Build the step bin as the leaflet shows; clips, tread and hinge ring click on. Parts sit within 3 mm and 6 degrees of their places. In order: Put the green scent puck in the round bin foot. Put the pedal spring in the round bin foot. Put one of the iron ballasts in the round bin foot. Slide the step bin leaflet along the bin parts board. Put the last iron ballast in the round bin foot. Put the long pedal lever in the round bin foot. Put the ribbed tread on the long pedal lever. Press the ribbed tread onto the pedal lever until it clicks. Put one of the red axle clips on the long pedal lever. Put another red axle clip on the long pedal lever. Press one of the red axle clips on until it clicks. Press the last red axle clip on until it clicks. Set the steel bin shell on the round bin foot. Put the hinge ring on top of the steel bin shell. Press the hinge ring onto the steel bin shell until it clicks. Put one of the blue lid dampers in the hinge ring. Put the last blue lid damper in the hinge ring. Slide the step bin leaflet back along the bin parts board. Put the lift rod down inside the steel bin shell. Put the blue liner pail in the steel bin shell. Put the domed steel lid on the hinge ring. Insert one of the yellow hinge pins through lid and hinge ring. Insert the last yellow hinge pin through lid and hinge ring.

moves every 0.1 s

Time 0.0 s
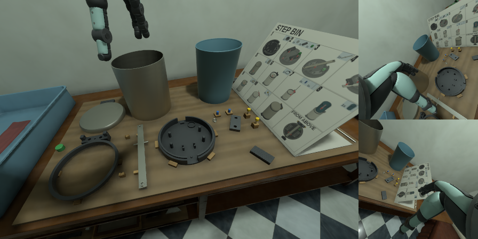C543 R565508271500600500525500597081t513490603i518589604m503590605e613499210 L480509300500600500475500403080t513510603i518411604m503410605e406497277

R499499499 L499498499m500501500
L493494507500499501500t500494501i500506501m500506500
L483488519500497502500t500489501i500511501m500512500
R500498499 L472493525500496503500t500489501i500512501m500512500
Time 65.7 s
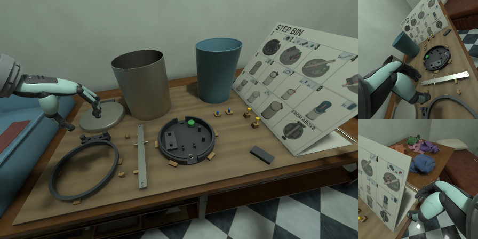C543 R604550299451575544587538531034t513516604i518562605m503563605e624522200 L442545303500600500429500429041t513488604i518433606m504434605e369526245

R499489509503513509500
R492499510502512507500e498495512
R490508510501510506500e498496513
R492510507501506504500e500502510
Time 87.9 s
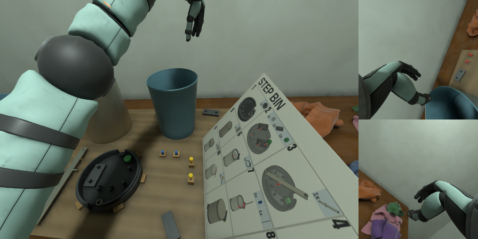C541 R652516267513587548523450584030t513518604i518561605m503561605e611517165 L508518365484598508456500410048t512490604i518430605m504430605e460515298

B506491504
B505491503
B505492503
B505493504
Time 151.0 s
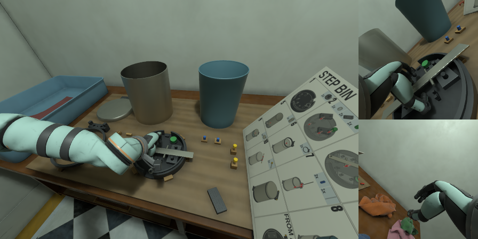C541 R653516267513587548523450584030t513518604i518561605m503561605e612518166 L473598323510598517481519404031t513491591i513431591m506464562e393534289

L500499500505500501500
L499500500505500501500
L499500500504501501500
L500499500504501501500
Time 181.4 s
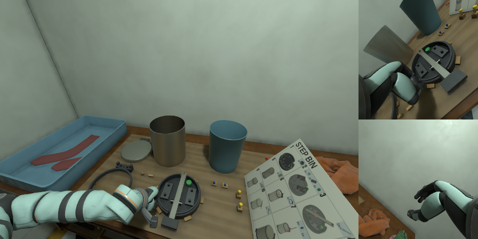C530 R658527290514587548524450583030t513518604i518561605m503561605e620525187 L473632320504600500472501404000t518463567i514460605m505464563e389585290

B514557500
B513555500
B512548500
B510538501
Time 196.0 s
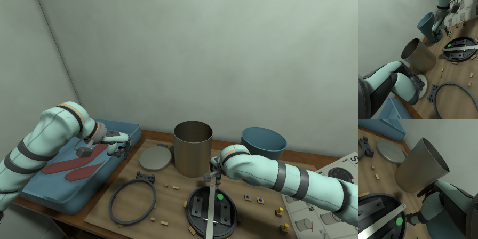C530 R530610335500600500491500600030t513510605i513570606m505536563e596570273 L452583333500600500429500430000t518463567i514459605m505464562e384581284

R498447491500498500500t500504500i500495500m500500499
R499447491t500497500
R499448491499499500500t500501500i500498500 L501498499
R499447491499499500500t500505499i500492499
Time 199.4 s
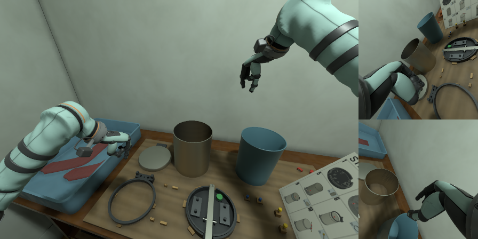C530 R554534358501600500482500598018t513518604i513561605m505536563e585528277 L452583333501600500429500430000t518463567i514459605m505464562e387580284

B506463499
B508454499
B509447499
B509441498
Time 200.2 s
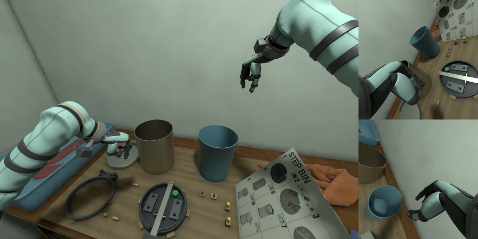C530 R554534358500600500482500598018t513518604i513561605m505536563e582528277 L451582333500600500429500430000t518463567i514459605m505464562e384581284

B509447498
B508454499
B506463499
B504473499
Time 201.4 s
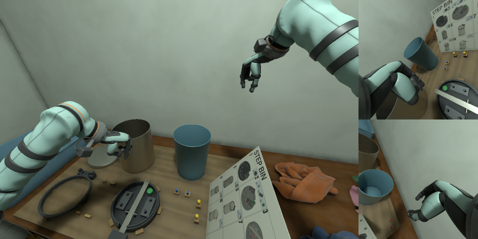C530 R554534358500600500482500598018t513518604i513561605m505536563e582528277 L452583333500600500429500430000t518463567i514459605m505464562e384580284

hold
hold
hold
R501500498 L501500499e497496499
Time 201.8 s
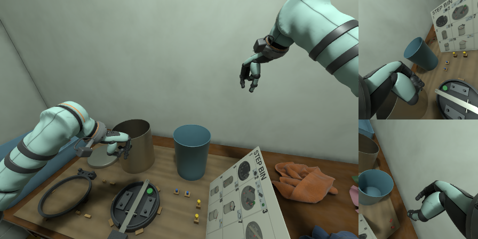C530 R554534358501600500482500598018t513518604i513561605m505536563e582528277 L452583333500600500429500430000t518463567i514459605m505464562e385581284

R502507499e499511504 L502506499e486480493
R502516500e500522507 L501514499e479469489
R502523500499500500500e503530509 L500521500499500500500e481472489
R502526500e505532509 L500525500e487478490
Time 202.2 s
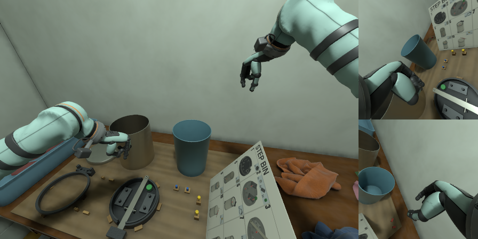C531 R554535356500600499482501598018t513518604i513561605m505536563e582530277 L451583330500600499429499430000t518463567i514459605m505464562e376564277

R501525499e507531508 L501524500e492482490
R500518497e506524506 L501518498e496487493
R500511496e505517505 L500512497501500500500e499490494
R500508495501500500500e504516505 L499509496e500496495
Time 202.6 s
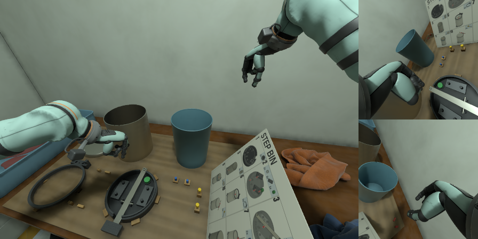C534 R552534351501600499481501598018t513518604i513561605m505536563e584531274 L449582325500600499429499430000t518463567i514459605m505464562e372546267

R500502496e502510504 Le501498497
R500497497 L500498498
Le500496499
R501498497 L499498496501500500500
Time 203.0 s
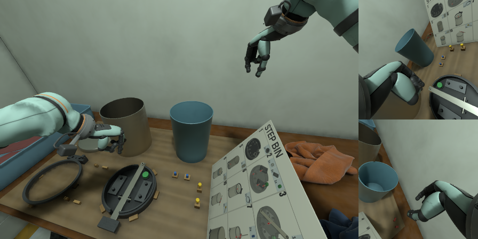C535 R551529348501600500481500598018t513518604i513561605m505536563e584527272 L449578322500600499429500430000t518463567i514459605m505464562e372541263

hold
L500499498
R508509507
R519521516500499500500
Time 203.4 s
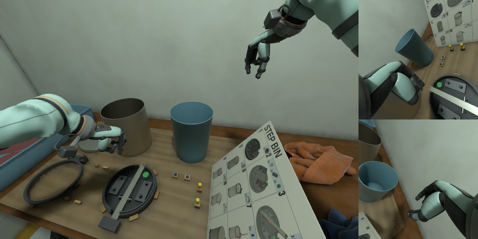C535 R552531349501600500481500598018t513518604i513561605m505536563e585529273 L449578322500600500429500430000t518463567i514459605m505464562e372541264

R526529522500498500500
R529532525501498500500
R528535524501498500500
R526538522501498500500
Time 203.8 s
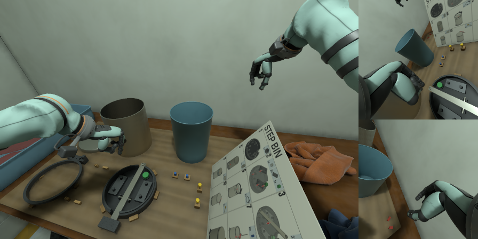C535 R562544359500600500479500598018t513518604i513561605m505536563e584536274 L448578322500600500429500430000t518463567i514459605m505464562e372541263

R522542519501498500500
R517546515501498500500
R513549511500498500500
R510550507500498500500
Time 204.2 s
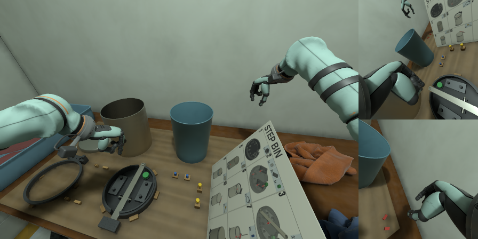C535 R572566368500600500475500597018t513518604i513561605m505536563e582545276 L448578322500600500429500430000t518463567i514459605m505464562e372541263

R506551503501498500500
R502552501501498500500
R500551499500498500500
R500551498500498500500
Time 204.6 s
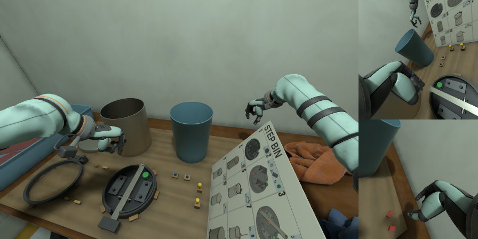C535 R573587370500600500472500596018t513518604i513561605m505536563e584558276 L448578322500600500429500430000t518463567i514459605m505464562e372541263

R500549499
R500547499500499500500
R500538498500498500500
R500527497
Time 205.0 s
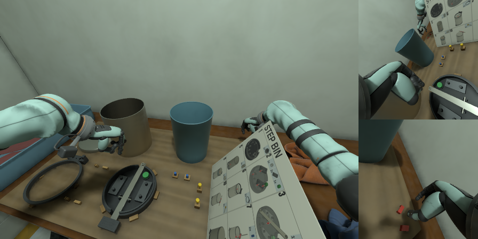C535 R573611370500600500469500595018t513518604i513561605m505536563e581568275 L448578322500600500429500430000t518463567i514459605m505464562e372541263

R500515497
hold
hold
hold
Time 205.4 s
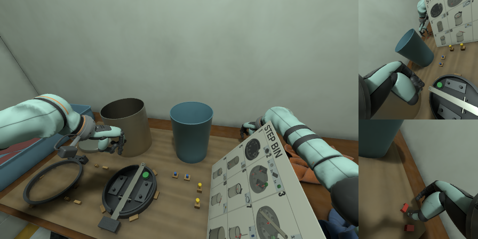C535 R573615370500600500469500595018t513518604i513561605m505536563e581570275 L448578322500600500429500430000t518463567i514459605m505464562e372541263

hold
hold
R500497498
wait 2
R500504497501497500500
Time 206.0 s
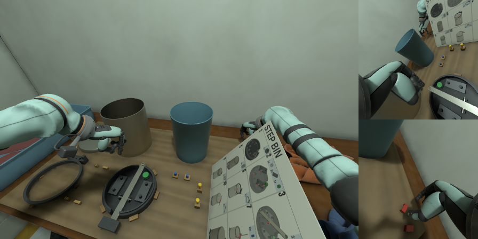C535 R573615370500600500469500595018t513518604i513561605m505536563e580569275 L448578322500600500429500430000t518463567i514459605m505464562e372541263

R499511497501494500500
R499514498500494501500
R499515498500496501500
R499515496e474489509
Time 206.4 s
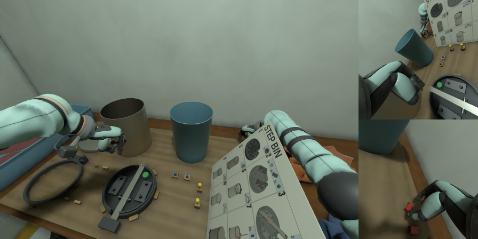C535 R572621370499600500462499592018t513518604i513561605m505536563e574568278 L448578322500600500429500430000t518463567i514459605m505464562e372541263

R499512495e479492506
R500505495e489497503
Re497500500
R500499496500500499500e501501499
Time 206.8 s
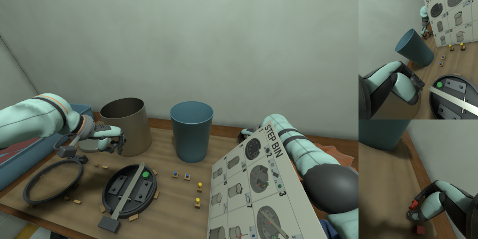C535 R572625370499600500462499592018t513518604i513561605m505536563e568565280 L449578322500600500429500430000t518463567i514459605m505464562e372541263

R500498496e501502499
Re501502499
hold
hold
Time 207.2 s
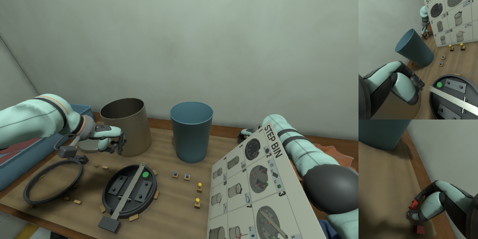C535 R572625370500600500462500592018t513518604i513561605m505536563e568565280 L448578322500600500429500430000t518463567i514459605m505464562e372541263

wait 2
Rt500505500i500495500
hold
Rt500505500i500495500
Rt500504500i500495500
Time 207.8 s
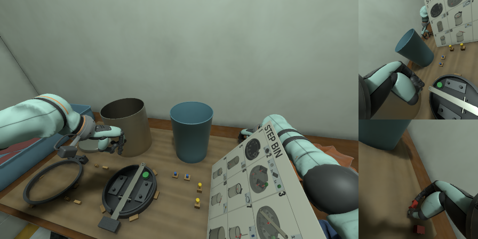C535 R572625370500600500462500592011t513522604i513556605m505536563e568565280 L448578322500600500429500430000t518463567i514459605m505464562e372541263

Rt500504500i500495500
Rt500504500i500496500
Rt500503499i500496499m500500499
Rt500508498i501491497m500500498
Rt501512496i502488495m500500497
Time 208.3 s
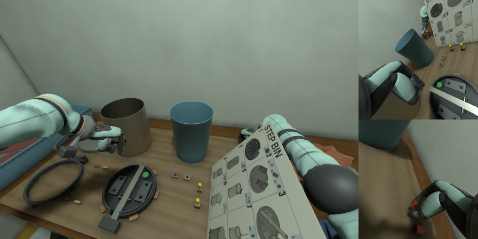C535 R572625370500600500462500592009t513523605i513553605m505536561e568565280 L448578322500600500429500430000t518463567i514459605m505464562e372541263

Ri502489496
Rt501513496i502488496m500500497
hold
Rm500500497
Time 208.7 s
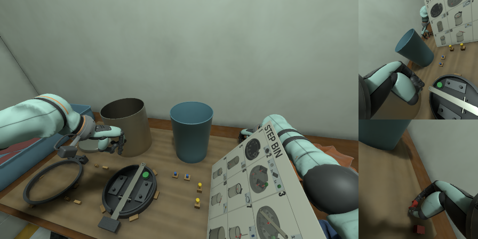C535 R572625370500600500462500592008t513524604i513553605m505536559e568565280 L448578322500600500429500430000t518463567i514459605m505464562e372541263

hold
hold
R500497496m500500497
R499494498
R496487500e507502498
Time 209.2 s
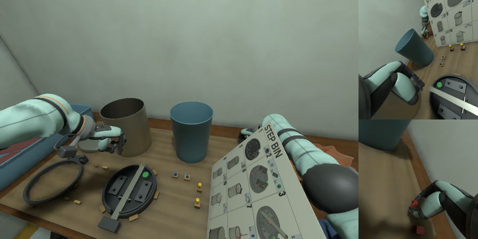C535 R572625370500600500462500592008t513524604i513553605m505536556e568565280 L448578322500600500429500430000t518463567i514459605m505464562e372541263

R492472503500501500500e506495500
R487457505m500501499e496482503
R483449505500502501500e492476504
R481446503e502481500
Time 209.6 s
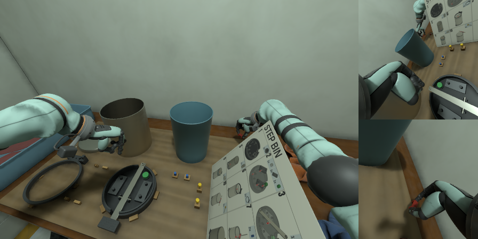C535 R568611373500600500463500593008t513524604i513553605m505537554e567558280 L448578322500600500429500430000t518463567i514459605m505464562e371541263

R478439498501501500500e515484499
R473431491500501500500e518480495
R469425482500502501500e519474495
R467427472500503501500e520473494
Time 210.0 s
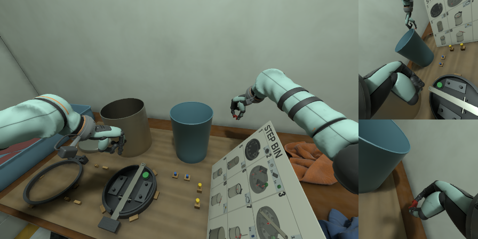C535 R555579371500600501466499594009t513524604i513553605m505537554e576549279 L448578322500600500429500430000t518463567i514459605m505464562e372541263

R468433463500504500500e519472493
R470442456499505501500e519473490
R473452450499506501500
R479462446499507501500
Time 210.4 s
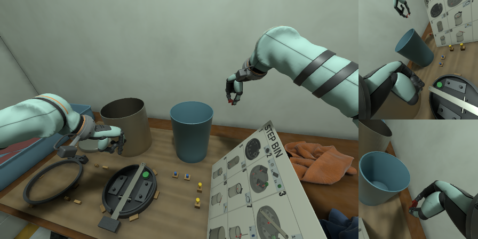C535 R541554353501600501473499596009t513524604i513553605m505537554e587537274 L448578322500600500429500430000t518463567i514459605m505464562e372541263

R484472445499509501500
R489481446499510501500e517484486
R494488450499510501500e515488487
R498493455499510501500e512488488
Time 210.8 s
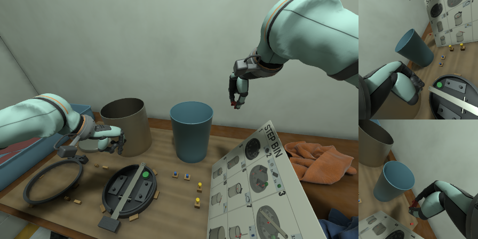C535 R536545330500600501488499599009t513524604i513553605m505537554e595529267 L448578322500600500429500430000t518463567i514459605m505464562e372541263

R501497462498509501500e511489488
R502499470498507500500e508491491
R502499479499505500500e505495494
R502499488
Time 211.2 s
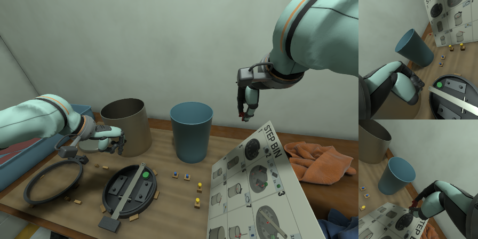C535 R536546317500600501499499600009t513524604i513553605m505537554e600526262 L448579322500600500429500430000t518463567i514459605m505464562e372540263

hold
hold
hold
hold
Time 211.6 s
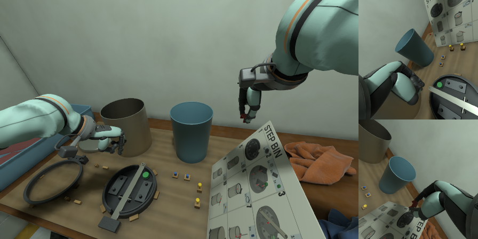C535 R536546316500600500500500600009t513524604i513553605m505537554e600525261 L448579322500600500429500430000t518463567i514459605m505464562e372540263

hold
hold
R501499499
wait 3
B499503500
B497511500
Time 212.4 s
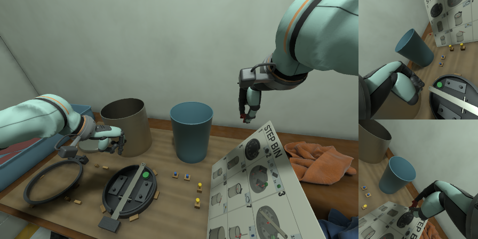C535 R536546317500600500500500600009t513524604i513553605m505537554e600525261 L448578322500600500429500430000t518463567i514459605m505464562e371540263

B493521500
B490532500
B487541500
B484549500
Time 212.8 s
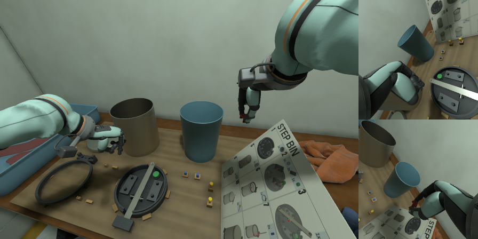C535 R536546316500600500500500600009t513524604i513553605m505537554e599525261 L448578322500600500429500430000t518463567i514459605m505464562e370541263

B482555501
B481559501
B481561500
B481561500
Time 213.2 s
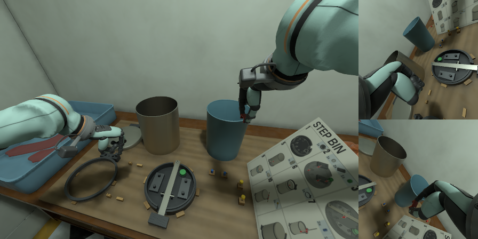C535 R536546317500600500500500600009t513524604i513553605m505537554e596525261 L448578322500600500429500430000t518463567i514459605m505464562e368540263

B481559501
Rt502513497m500501499 B482555501
B484550500
B486543500
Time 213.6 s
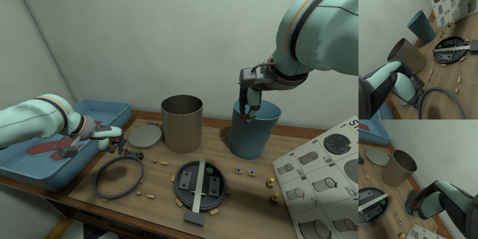C535 R537546317501600500500500600009t513524604i513553605m505538553e602526261 L449579322500600500429500430000t518463567i514459605m505464562e373540263

B489535500
B492525500
B495514500
hold
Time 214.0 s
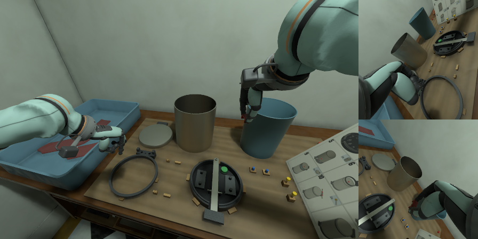C535 R537546317501600500500500600009t513524605i513553605m505538553e603526261 L449579322500600500429500430000t518463567i514459605m505464562e374539263

hold
hold
hold
hold
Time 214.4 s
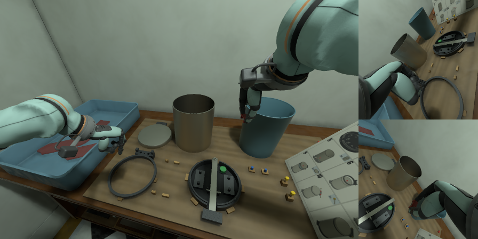C535 R537546317500600500500500600009t513524605i513553605m505538553e599526261 L448578322500600500429500430000t518463567i514459605m505464562e371540263

hold
hold
hold
hold
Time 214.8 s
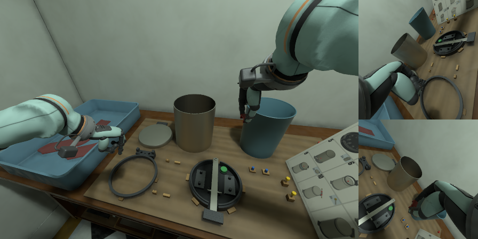C535 R536546317500600500500500600009t513524605i513553605m505538553e601526261 L449579322500600500429500430000t518463567i514459605m505464562e372540263

hold
R495517498500506500500
R490537497500511500500
R488547497500510500500
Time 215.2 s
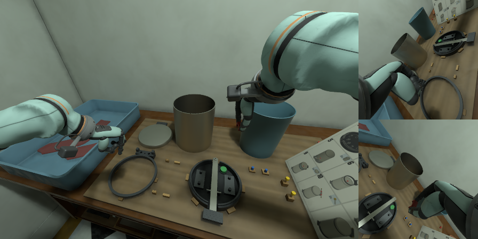C535 R535552316500600500506500600009t513524605i513553605m505538553e599527263 L448579322500600500429500430000t518463567i514459605m505464562e372540263

R487550497500507501500
R487550497500506501500e492526514
R488551497500505500500e489529515
R487551497500504500500e488530514
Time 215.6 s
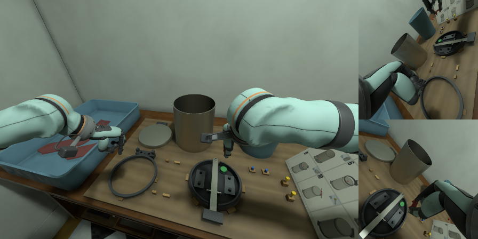C535 R528577316500600500518500598009t513525605i513553605m505538553e595537269 L448578322500600500429500430000t518463567i514459605m505464562e372540263

R487551497501504500500
R487551497501504500500
R488550497500503501500
R490548498500503501500
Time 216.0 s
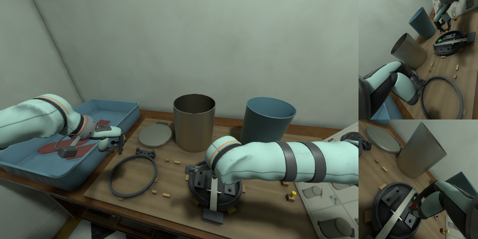C535 R522601315500600500524500597009t513525605i513553605m505538553e590550274 L449578322500600500429500430000t518463567i514459605m505464562e372540263

R492545498
R495536498500502500500
R499525498
R501512498
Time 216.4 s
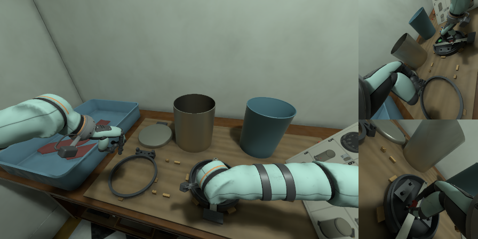C535 R520618315500600499527501596009t513525605i513553605m505538553e586561275 L449578322500600500429500430000t518463567i514459605m505464562e372540263

hold
hold
R500498499
hold
R501500500501500500500
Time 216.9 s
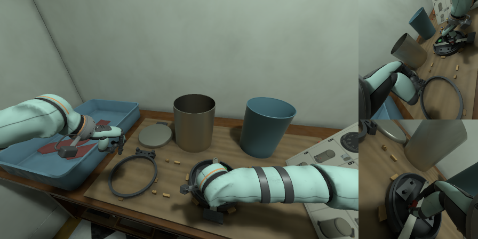C535 R520619315500600500526500596009t513525605i513553605m505538553e586562275 L449578322500600500429500430000t518463567i514459605m505464562e372540263

R501502500502500500500
R501504500
R501505499
hold
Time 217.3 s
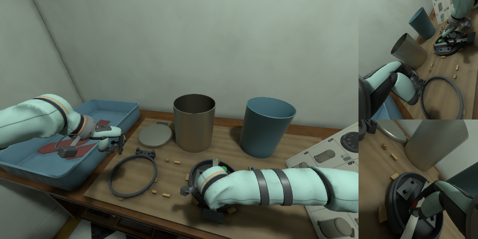C535 R520621315500600501526499596009t513524605i513553605m505538553e586564275 L449578322500600500429500430000t518463567i514459605m505464562e372540263

hold
hold
Rt500507498i501494498
Rt500499500i500499500
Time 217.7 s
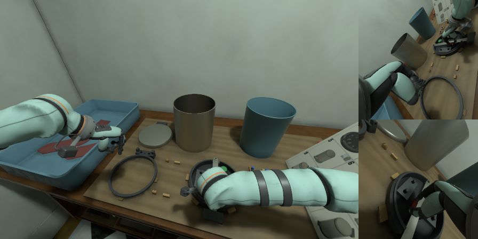C535 R520621315500600501526499596009t513524605i513553605m505538553e586564274 L449578322500600500429500430000t518463567i514459605m505464562e372540263

Ri500501500
Rt500498500i500501500
Rt500498500i500502500
Rt500497500i500503500
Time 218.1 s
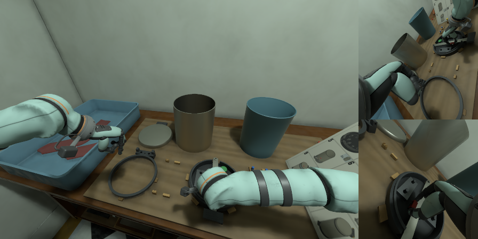C535 R520621315500600501526499596013t513522605i513556605m505538553e586564274 L449578322500600500429500430000t518463567i514459605m505464562e372540263

Rt500496500i500505500m500499504
Rm500500505
Rm500500505
Rm500500505
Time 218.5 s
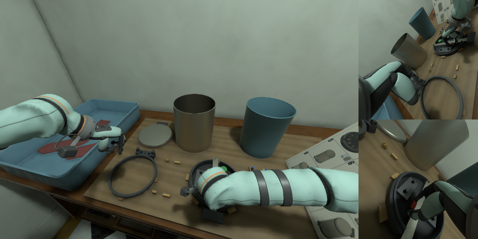C535 R520621315500600501526499596018t513518605i513560605m505538558e586564274 L449578322500600500429500430000t518463567i514459605m505464562e372540263

Rm500499504
Rm500499504
hold
hold
R500487499i500501500
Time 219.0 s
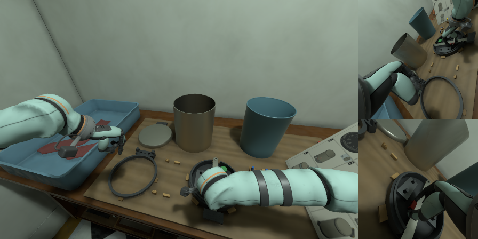C535 R520621315500600501526499596018t513518605i513560605m505537562e586564274 L449578322500600500429500430000t518463567i514459605m505464562e372540263

R500473499
R502465498500501500500
R503460496
R506453496501502501500
